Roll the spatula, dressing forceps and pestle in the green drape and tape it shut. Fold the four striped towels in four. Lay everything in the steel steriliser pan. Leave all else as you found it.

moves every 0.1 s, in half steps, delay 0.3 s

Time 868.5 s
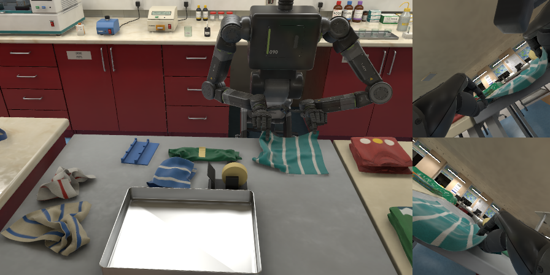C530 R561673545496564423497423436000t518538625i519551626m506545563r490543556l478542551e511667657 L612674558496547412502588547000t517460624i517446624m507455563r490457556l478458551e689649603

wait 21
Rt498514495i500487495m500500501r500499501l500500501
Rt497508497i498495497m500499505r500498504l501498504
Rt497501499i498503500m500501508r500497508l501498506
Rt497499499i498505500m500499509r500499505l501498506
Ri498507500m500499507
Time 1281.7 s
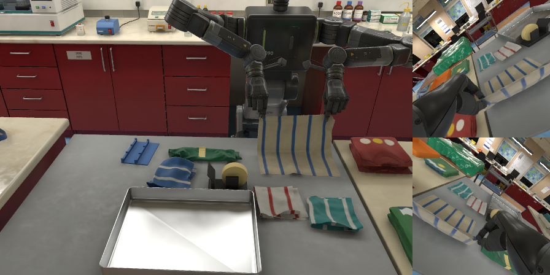C530 R554642534508599486498486401000t509542624i517547624m506545563r490543556l478542551e480561572 L612644533491599487502514599000t513461625i516448626m507455563r490457556l478458551e695596576

R502512501507500504500 L500512500508500502500
R503516499511502504500 L499516497510500503500
R502518497513502505500 L499520495511502504500
R501520494515500506500 L500520493515502506500
R500518493517500507500 L501518491516500505500
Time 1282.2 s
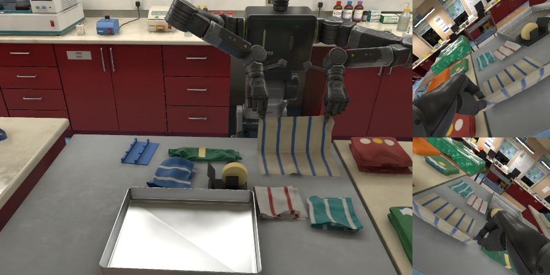C530 R554644534506599489498489401000t509542624i517547624m506545563r490543556l478542551e482562571 L612646533490599490502510599000t513461625i516448626m507455563r490457556l478458551e696597576

R499516490518500506500e516492493 L500514488517500503500
R498512487517500503500 L499512486518500501500
R498510483516500500500 L498508483518500501500e488492489
R498508480519500499500 L498506480517500498500e484490484
R497508477519500499500 L499506478517500498500e484490484
